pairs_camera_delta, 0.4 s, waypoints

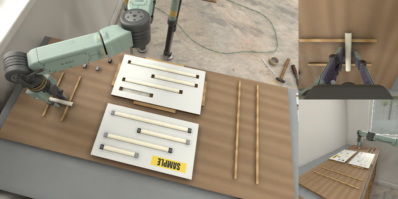R -374 2 734, -3 37 93, -23 90 -37, 30. Base. Camera 737, 3 -37 -93

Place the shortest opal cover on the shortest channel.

position x=+1 y=-1 z=-1 rotation rx=-0.2 ry=-0.1 rz=+0.2 grip=-20 | base forward=+0 left=+0 turn_left=+0.0
